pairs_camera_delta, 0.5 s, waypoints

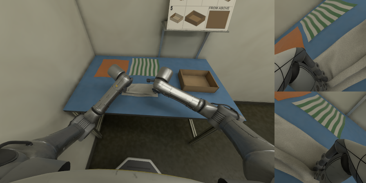R 140 0 773, -2 77 63, 9 -63 77, 0, tips 17 42 133, 26 55 136, 5 52 135, -11 51 131. L -98 -16 786, -1 77 63, -8 63 -77, 0, tips 16 -36 133, 25 -50 134, 8 -49 134, -11 -51 131. Base. Head 5 50. Camera 1415, 0 -64 -77

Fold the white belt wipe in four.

R: position x=-1 y=-9 z=-9 rotation rx=-12.1 ry=-0.7 rz=+0.6 thumb thumb_x=+4 thumb_y=+33 thumb_z=-17 index index_x=-8 index_y=-24 index_z=-12 middle middle_x=+0 middle_y=-12 middle_z=-7 ring ring_x=+0 ring_y=+1 ring_z=+0 | L: position x=+0 y=-10 z=-9 rotation rx=-12.3 ry=-0.7 rz=+0.5 thumb thumb_x=+4 thumb_y=-32 thumb_z=-15 index index_x=-6 index_y=+19 index_z=-10 middle middle_x=-3 middle_y=+8 middle_z=-5 | base forward=+0 left=+0 turn_left=+0.0
